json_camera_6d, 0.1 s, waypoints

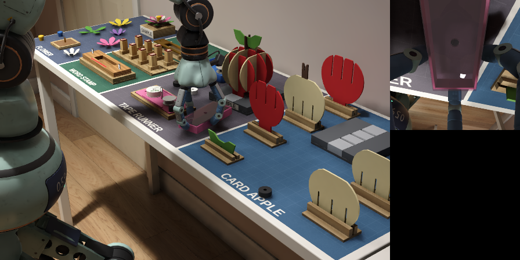R 4 -28 1345, 3 89 45, 35 41 -84, 60, tips 0 -39 146, 33 19 146, -33 19 146. Base. Camera 613, -4 -89 -45
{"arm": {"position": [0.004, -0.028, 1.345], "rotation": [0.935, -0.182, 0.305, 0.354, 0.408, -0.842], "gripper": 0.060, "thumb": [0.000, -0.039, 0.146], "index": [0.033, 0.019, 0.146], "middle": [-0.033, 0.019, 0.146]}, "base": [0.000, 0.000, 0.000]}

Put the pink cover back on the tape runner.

{"arm": {"position": [-0.007, -0.074, 1.341], "rotation": [0.746, -0.317, 0.585, 0.665, 0.317, -0.676], "gripper": 0.046, "thumb": [0.000, -0.025, 0.142], "index": [0.015, 0.009, 0.141], "middle": [-0.015, 0.009, 0.140]}, "base": [0.000, 0.000, 0.000]}
